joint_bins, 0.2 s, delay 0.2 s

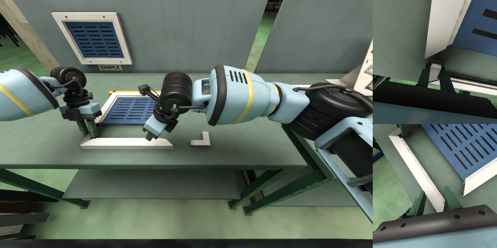R joints 120 11 -87 98 -102 66 22, 489 114 71, 20 45 -87, 92 -39 1, 46. L joints 120 51 -94 78 -80 105 27, 519 379 21, -36 1 -93, -1 -100 0, 23. Torso joints 357. Base. Head 0 47. Camera 211 0 408, 68 0 -73, 0 -100 0

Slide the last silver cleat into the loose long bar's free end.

132 140 126 143 118 142 173 106 129 128 128 128 128 128 128 30 127 128 128 128 128 128
